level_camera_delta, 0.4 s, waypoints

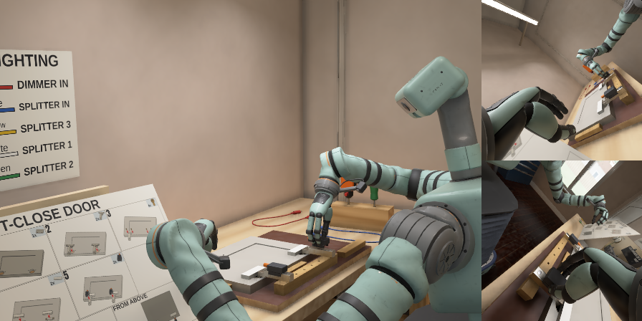R 189 406 1385, -3 100 -1, -59 -2 -81, 19, tips 13 23 104, 18 55 105, 4 55 105. L -68 344 1091, 11 77 63, -14 64 -76, 22, tips 13 -22 104, 18 -56 105, 4 -57 106. Base. Camera 490, 0 15 99, 100 2 0

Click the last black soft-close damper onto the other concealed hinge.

R500508500500501501485t503527489i499481493m500491496 L500500500t500500500i500500500m500500500 B500500500
